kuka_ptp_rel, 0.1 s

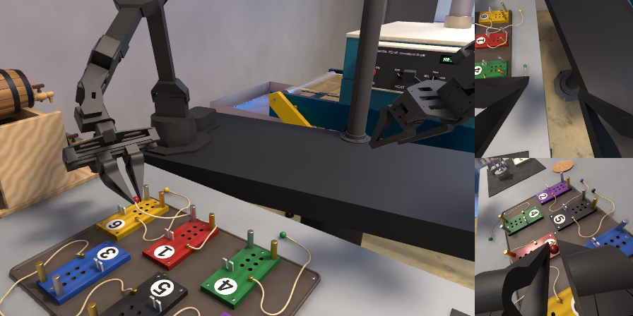R joints 17 16 104 60 40 92, 509 -214 97, 33 68 -66, 90 -44 -1, 10. L joints 38 3 98 37 70 86, 312 128 181, -20 -56 -80, -87 49 -12, 66. Camera 884 157 394, -81 -41 -42, -45 89 0

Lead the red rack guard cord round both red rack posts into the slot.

R: PTP_REL {A1 0.63, A2 2.18, A3 -1.92, A4 -0.38, A5 -0.81, A6 0.75}
R: GRIP(0.1)
